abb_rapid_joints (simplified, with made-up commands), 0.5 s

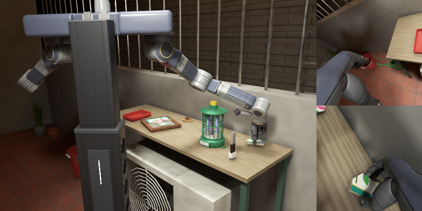R joints 51 56 93 53 -25 -76 -107, 251 -669 21, 1 0 -100, 96 -28 1, 42, tips 15 18 124, 23 75 125, 6 74 125, -9 40 61, -21 40 54. L joints 57 62 -56 110 48 -97 28, 497 267 330, 0 0 -100, -100 0 0, 96, tips 15 12 123, 21 -106 124, 4 -106 125, -13 -107 122, -28 -104 102. Torso joints 675. Base. Camera -1032 -296 568, 96 8 -27, 8 -100 -3
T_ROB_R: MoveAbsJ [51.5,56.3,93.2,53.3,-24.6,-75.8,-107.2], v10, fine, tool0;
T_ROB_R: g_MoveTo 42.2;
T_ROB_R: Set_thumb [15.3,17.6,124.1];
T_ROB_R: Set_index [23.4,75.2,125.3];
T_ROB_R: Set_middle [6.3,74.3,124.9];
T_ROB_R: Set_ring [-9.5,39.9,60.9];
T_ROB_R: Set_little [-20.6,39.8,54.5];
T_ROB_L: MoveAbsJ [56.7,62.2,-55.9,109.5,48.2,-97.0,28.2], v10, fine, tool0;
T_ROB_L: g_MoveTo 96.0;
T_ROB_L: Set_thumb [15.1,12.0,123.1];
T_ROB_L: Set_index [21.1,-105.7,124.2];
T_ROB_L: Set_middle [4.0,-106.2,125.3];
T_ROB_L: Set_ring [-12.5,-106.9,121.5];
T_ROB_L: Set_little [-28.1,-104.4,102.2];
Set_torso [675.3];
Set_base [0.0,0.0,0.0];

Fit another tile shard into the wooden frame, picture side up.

T_ROB_R: MoveAbsJ [48.9,59.8,93.1,59.8,-26.6,-80.8,-106.2], v80, fine, tool0;
T_ROB_R: g_MoveTo 27.4;
T_ROB_R: Set_thumb [16.2,32.0,121.3];
T_ROB_R: Set_index [22.6,68.0,124.2];
T_ROB_R: Set_middle [6.1,68.3,123.3];
T_ROB_R: Set_ring [-9.9,41.3,56.6];
T_ROB_R: Set_little [-21.0,40.8,51.7];
T_ROB_L: MoveAbsJ [56.8,62.1,-55.9,109.6,48.2,-97.0,28.2], v10, fine, tool0;
Set_base [0.1,0.0,0.0];
